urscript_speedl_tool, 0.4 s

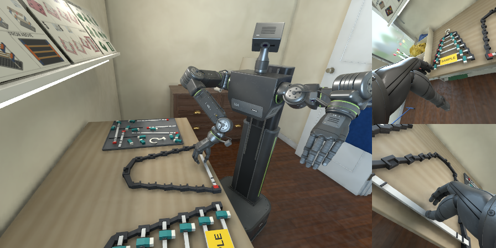R 91 492 650, 1 100 0, -99 1 -16, 21, tips 13 22 105, 20 55 105, 6 56 106, -8 33 55, -18 33 50. L 349 255 378, 0 100 0, 78 0 63, 81, tips 13 10 103, 18 -89 104, 3 -90 105, -11 -90 102, -24 -88 86. Base. Camera 523, 2 42 91, 100 -4 0

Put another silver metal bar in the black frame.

speedl(in_tool([-0.001, -0.002, -0.005, 0.00, 0.00, 0.00]), a=5) # right
rq_move(191) # right
set_thumb([0.000, 0.006, -0.003]) # right
set_index([0.000, 0.000, 0.000]) # right
set_middle([0.000, 0.000, 0.000]) # right
set_ring([0.000, 0.000, 0.000]) # right
set_little([0.000, 0.000, 0.000]) # right
speedl(in_tool([0.000, 0.002, -0.001, 0.00, 0.00, 0.00]), a=5) # left
rq_move(0) # left
set_thumb([0.000, 0.000, 0.000]) # left
set_index([0.000, 0.000, 0.000]) # left
set_middle([0.000, 0.000, 0.000]) # left
set_ring([0.000, 0.000, 0.000]) # left
set_little([0.000, 0.000, 0.000]) # left
set_base([0.000, 0.000, 0.000])
